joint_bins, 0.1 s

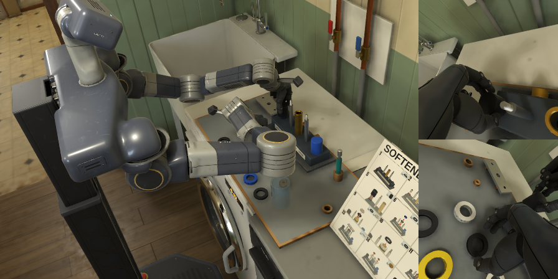R joints 13 82 -104 93 50 -51 56, 471 77 896, 0 0 -100, 77 64 0, 51, tips 15 14 125, 24 80 125, 6 80 125, -10 40 66, -21 39 59. L joints 8 62 -54 71 11 -103 76, 617 109 961, 0 -1 -100, -76 -65 0, 35, tips 15 -22 125, 24 -70 126, 6 -73 126, -10 -40 66, -22 -39 60. Torso joints 589. Base. Camera 44 -940 1839, 20 74 -64, 92 -37 -15

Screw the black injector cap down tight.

128 128 128 128 128 128 128 137 128 128 128 128 128 128 128 128 128 128 128 128 128 128 128 143 125 124 139 144 149 91 53 129 124 127 127 129 127 128 130 127 128 128 127 128 127 127 128 128 128 128
